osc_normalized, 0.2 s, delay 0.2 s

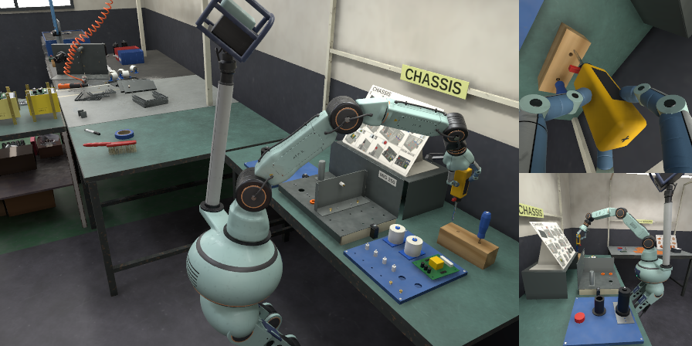R 659 -242 274, 50 9 -86, 85 16 51, 40, tips 0 -26 144, 24 13 146, -26 14 145. Base. Camera -565 -1111 961, 40 80 -45, 90 -45 0

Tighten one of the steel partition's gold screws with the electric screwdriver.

[-0.190, 0.216, 0.010, 0.003, 0.005, 0.142, 0.65, 0.000, 0.000, 0.000, 0.000, 0.000, 0.000, 0.000, 0.000, 0.000, 0.000, 0.000, 0.000]
